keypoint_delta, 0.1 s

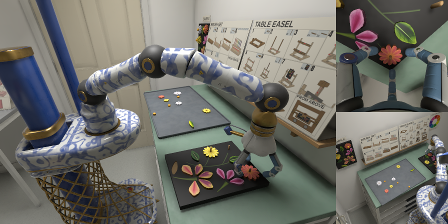R 248 429 365, 0 100 0, 93 0 37, 67, tips 0 -43 145, 35 21 141, -35 21 142. Base. Camera 470, -3 49 87, 100 6 0

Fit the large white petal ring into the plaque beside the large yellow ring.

R500500500504500502496500498t500503497i500500500m500500500 B500500500
